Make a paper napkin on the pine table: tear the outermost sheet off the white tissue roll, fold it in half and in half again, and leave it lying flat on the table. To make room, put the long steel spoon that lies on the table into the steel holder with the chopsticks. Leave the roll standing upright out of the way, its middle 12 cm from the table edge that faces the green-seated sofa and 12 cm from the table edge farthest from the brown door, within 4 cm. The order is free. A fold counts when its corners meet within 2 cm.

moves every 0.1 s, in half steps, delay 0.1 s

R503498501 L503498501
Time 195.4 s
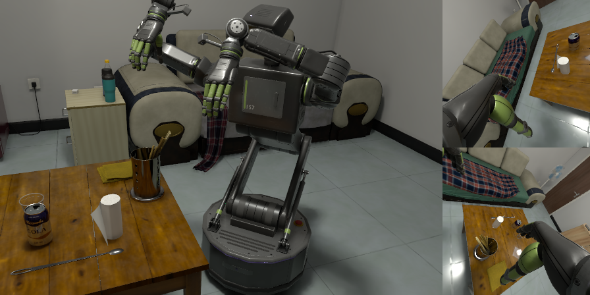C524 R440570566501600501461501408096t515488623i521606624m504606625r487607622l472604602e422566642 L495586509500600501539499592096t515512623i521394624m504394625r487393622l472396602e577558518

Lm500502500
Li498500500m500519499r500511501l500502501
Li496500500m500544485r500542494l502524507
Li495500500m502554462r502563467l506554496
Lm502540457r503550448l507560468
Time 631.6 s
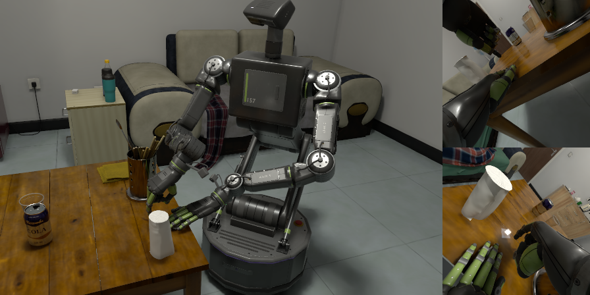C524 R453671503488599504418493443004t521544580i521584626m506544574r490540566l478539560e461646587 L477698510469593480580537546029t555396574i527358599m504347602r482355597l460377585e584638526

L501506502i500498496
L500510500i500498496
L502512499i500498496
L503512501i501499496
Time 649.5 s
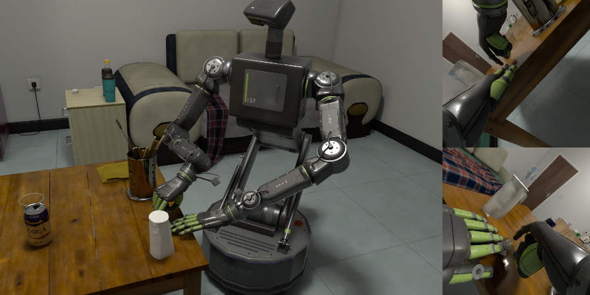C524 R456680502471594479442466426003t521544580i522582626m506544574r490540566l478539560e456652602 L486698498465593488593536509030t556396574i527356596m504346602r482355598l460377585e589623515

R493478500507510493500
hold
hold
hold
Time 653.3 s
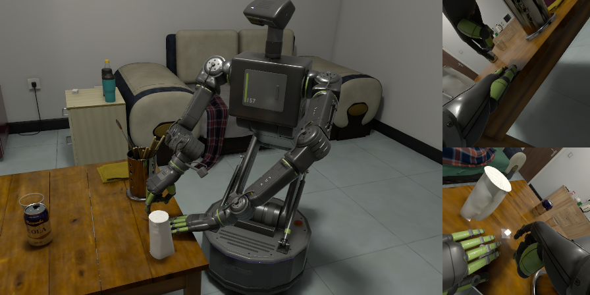C524 R453671503488599504419493442004t521544580i521584625m506544574r490540566l478539560e461646587 L479698495468595497594532492032t556396574i527355595m504344599r482355597l460377585e571614515

Lm501504505
Li500502502m501505505
Li500503503m501505506
L504508502m501505506
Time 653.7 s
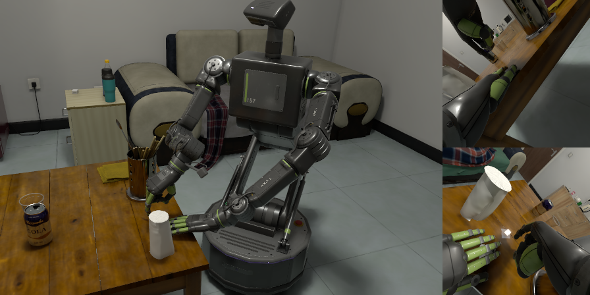C524 R453671503488599504419493442004t521544580i521584625m506544574r490540566l478539560e461646587 L479698495467594497594533492032t556396574i527355595m504344599r482355597l460377585e571614515

L504510502i499503504m501506507
L504512502r500501501
Li499504505m500507508
Lm500508509
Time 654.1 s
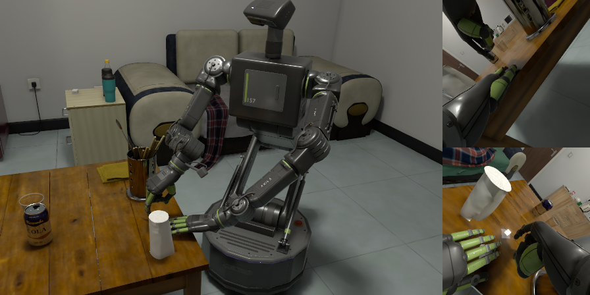C524 R453671503488599504419493442004t521544580i521584625m506544574r490540566l478539560e461646587 L479698495466594497594533492032t556396574i527355595m504344599r482355597l460377585e571615516

L504512502
Li499505505m501509510r500501502
L504514502
Li499505506m501510510
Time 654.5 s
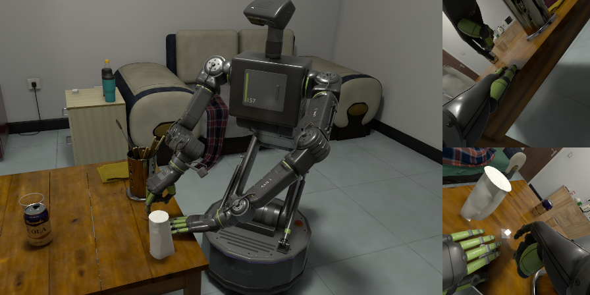C524 R453671503488599504419493442004t521544580i521584625m506544574r490540566l478539560e461646587 L478698495465594497594534492031t556396574i527355595m504344599r482355597l460377585e571616516

Lm501511511r501503503
Li499506506r501504504
Li499506506r500503503
Lr500501500
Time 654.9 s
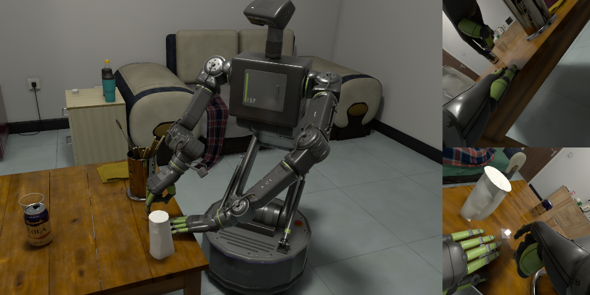C524 R453671503488599504419493442004t521544580i521584625m506544574r490540566l478539560e461646587 L478698495465594497593535492031t556396574i527356596m504345600r483356598l460377585e571616516

L507514503i499506506m500510511
Li499506507
Lm501511512r500501501
Lm501512512r500502502
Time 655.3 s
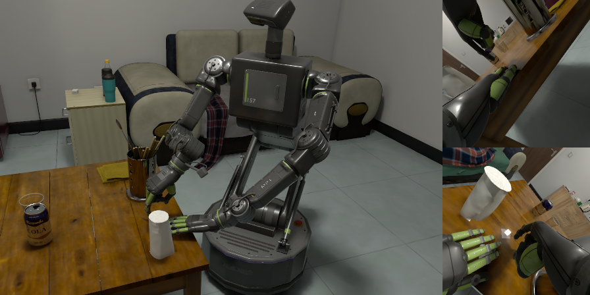C524 R453671503488599504419493442004t521544580i521584625m506544574r490540566l478539560e461646587 L478698495465594497593535492030t556396574i527356596m504345600r482356597l460377585e571616516

Lm501512512
Lm501512512r500502502
L507508503m501512512
L507502503
L507492503m501512512r500499500
L507482503i499504504
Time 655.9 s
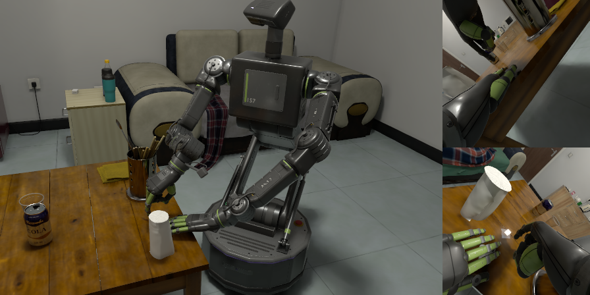C524 R453671503488599504419493442004t521544580i521584625m506544574r490540566l478539560e461646587 L478697495465594497594534492029t556396574i527358598m504347602r482358599l460377585e572615515

L506476501r500498498
L503472501i500498498m500505505
L501474502i501495495m500501501
L502480503m500495495
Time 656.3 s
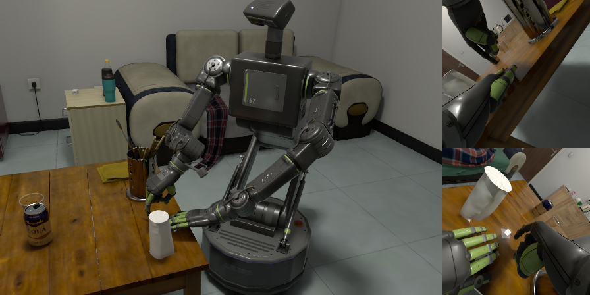C524 R453671503488599504419493442004t521544580i521584625m506544574r490540566l478539560e461646587 L479693495468595497595532492022t556396574i526361602m505357612r482356598l460377585e573609513

L508488502m499491491
L518492503i500499499
L538492505m500495495
L555490508
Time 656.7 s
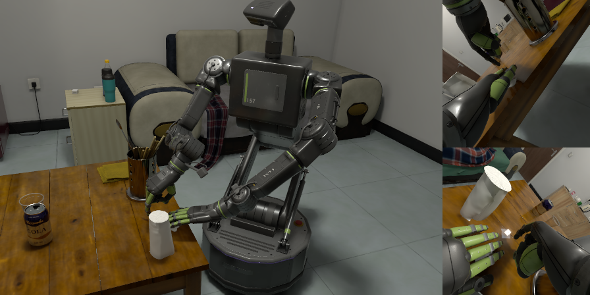C524 R453671503488599504419493442004t521544580i521584625m506544574r490540566l478539560e461646587 L481690496469595497595531492028t556396574i527357597m504349604r482355597l460377585e575606512

L565488509m500499499
L565490509
L554492507
L536494506
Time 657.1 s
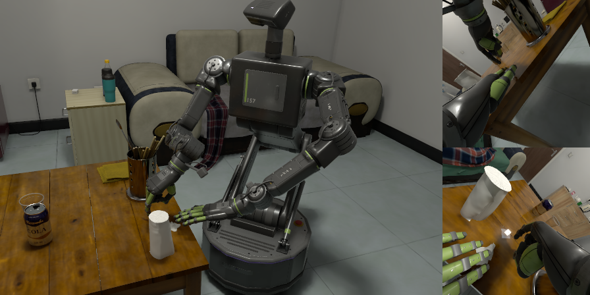C524 R453671503488599504419493442004t521544580i521584625m506544574r490540566l478539560e461646587 L494688497469595497595531492030t556396574i527356597m504346602r482355597l460377585e589604508

L519496505
hold
hold
hold
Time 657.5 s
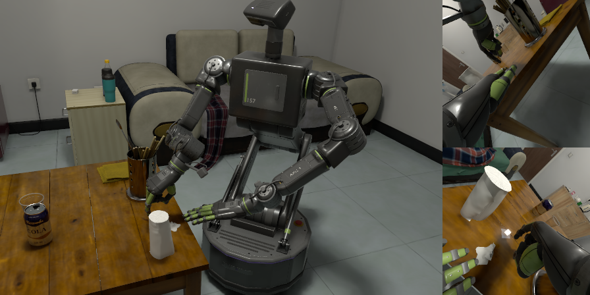C524 R453671503488599504419493442004t521544580i521584625m506544574r490540566l478539560e461646587 L499688498469595497595531492030t556396574i527356597m504346602r482355597l460377585e594603508

R510494505 L511492503500498500500
R522490510 L524486509500494500500
R539482518 L544476515498488501500
R554478526 L560470521500484500500
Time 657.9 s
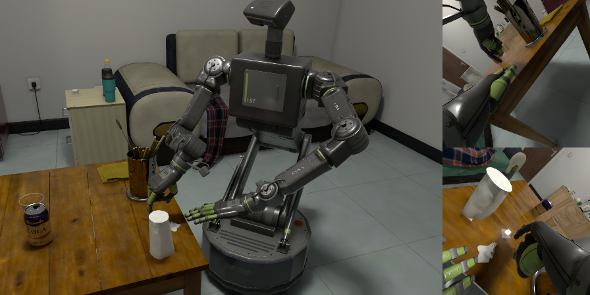C524 R455670504488599504419493442004t521544580i521584625m506544574r490540566l478539560e461647587 L501687498469595496595531494030t556396574i527356597m504346602r482355597l460377585e598602508

R560478536498498501500 L571466524500480500500
R560478543496494505500 L574462525500480500500
R558480556494488509500 L577464525500480500500
R554482565490486511500 L575464526500480500500
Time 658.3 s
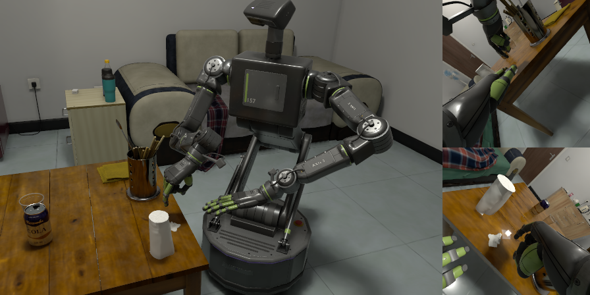C524 R467666511486599502420490441004t521544580i521584625m506544574r490540566l478539560e465650589 L516680503470595491595531507030t556396574i527356597m504346602r482355597l460377585e618602511

R554484568491486512500e493518537 L572466526500482500500
R552484564491486512500 L564468524500484500500
R538488550494488509500e507518531 L547476515500486500500
R523492533496492505500e520520525 L530486510502492499500
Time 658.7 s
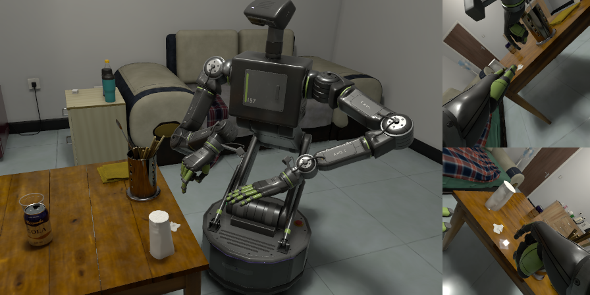C524 R479662524477597493429478433004t521544580i521584625m506544574r490540566l478539560e464654597 L532672508471595487593531521030t556396574i527356597m504346602r482355597l460377585e637601519

R511496517e516512514 L513492506502496499500
hold
hold
hold
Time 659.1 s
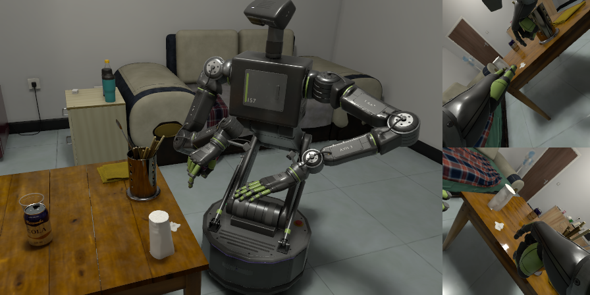C524 R483661529476596490431475431004t521544580i521584625m506544574r490540566l478539560e467657601 L536670509472595486592531525030t556396574i527356597m504346602r482355597l460377585e641600522

hold
hold
L498500501
hold
hold
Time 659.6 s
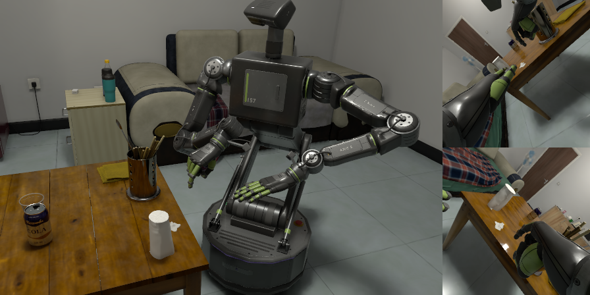C524 R482661528476596490431476431004t521544580i521584625m506544574r490540566l478539560e467657600 L536670509472595486592531525030t556396574i527356597m504346602r482355597l460377585e641600522

L498498501
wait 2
Rt500500508i500503501m500500504r500500501
Rt499493528i500510501m499503520r500498513l500498505
Rt496469542i500514501m498525542r498511539l500500526
Rt495451534i500517498m498548543r497547553l497525546
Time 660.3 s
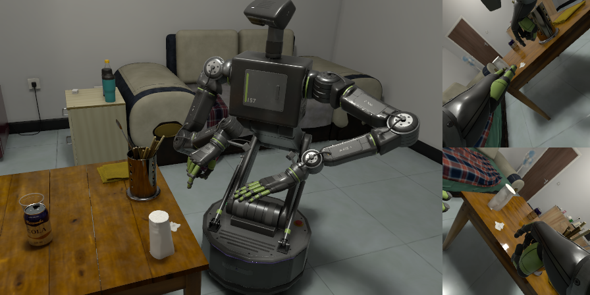C524 R482661528476596490431476431011t520542600i521592626m505544589r490538575l478537564e467657600 L536670509472595486592531525030t556396574i527356597m504346602r482355597l460377585e641601522

Rt496453514m499556526r497564539l493555539
Rm500538508r500547514l494563513
Rt500488497m500519500r501521499l496541495
Rt500495499m500506500r500510498l501514495
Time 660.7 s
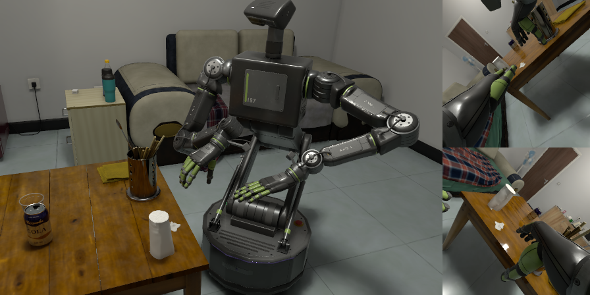C524 R482661528476596490431476431096t515491624i521605624m504603625r487598623l472595607e467657600 L536670509472595486592531525030t556396574i527356597m504346602r482355597l460377585e641601522

Rl501505497
hold
hold
hold
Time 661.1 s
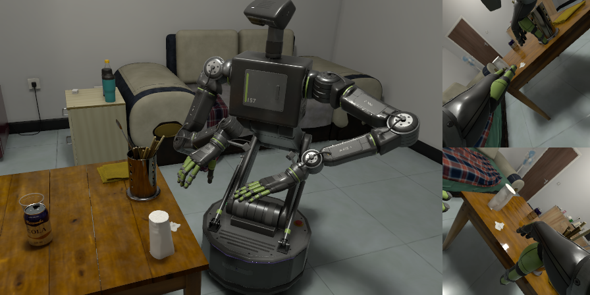C524 R482661528476596490431476431096t515488623i521606624m504606625r487606622l473602603e467657600 L536670509472595486592531525030t556396574i527356597m504346602r482355597l460377585e641601522

hold
hold
hold
hold
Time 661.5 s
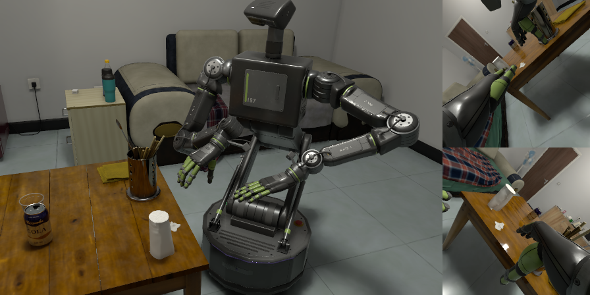C524 R482661528476596490431476431096t515488623i521606624m504606625r487606622l473602604e467657600 L536670509472595486592531525030t556396574i527356597m504346602r482355597l460377585e641601522

hold
hold
hold
hold
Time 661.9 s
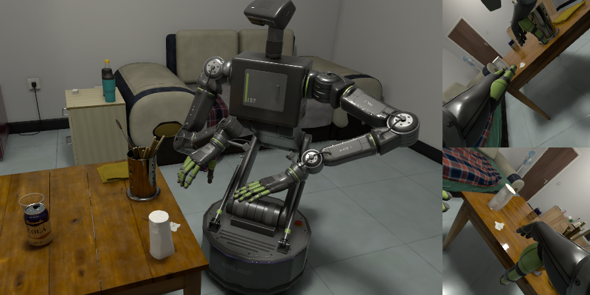C524 R482661528476596490431476431096t515488623i521606624m504606625r487606622l473602604e467657600 L536670509472595486592531525030t556396574i527356597m504346602r482355597l460377585e641601522

done
